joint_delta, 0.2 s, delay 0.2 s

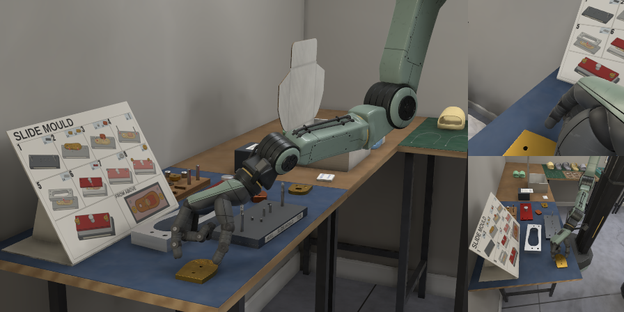R joints -69 11 75 -21 -38 70, 321 593 39, -12 51 -85, 94 34 7, 39, tips 19 16 148, 19 96 150, 8 53 90, -13 49 80. Torso joints 779. Base. Camera -421 1606 545, 53 -81 -24, -84 -54 0

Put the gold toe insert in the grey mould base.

R494519502518440477499t500500500i500500500m500500500r500500500
